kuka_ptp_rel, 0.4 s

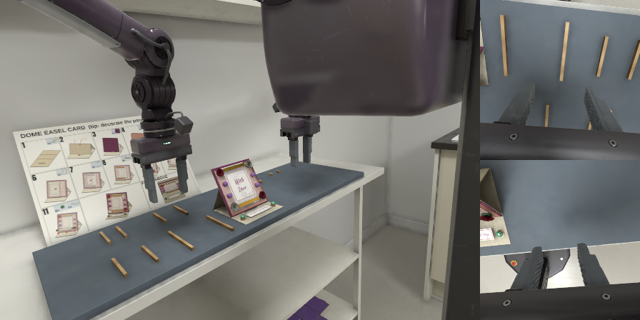R joints 106 60 -123 129 -69 -7 -23, 354 -230 1016, 2 1 -100, -2 -100 -1, 42. L joints 103 36 -117 113 -68 2 -14, 419 136 1022, 0 0 -100, -1 100 0, 60. Torso joints 863. Base. Camera -128 386 1221, 75 -62 -24, -65 -75 -8

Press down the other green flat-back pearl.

R: PTP_REL {A1 2.08, A2 5.61, A3 -0.17, A4 -0.31, A5 -2.64, A6 1.85, A7 -5.48}
R: GRIP(60.2)
L: PTP_REL {A1 -0.08, A2 -0.21, A3 0.00, A4 -0.24, A5 0.01, A6 0.05, A7 -0.02}
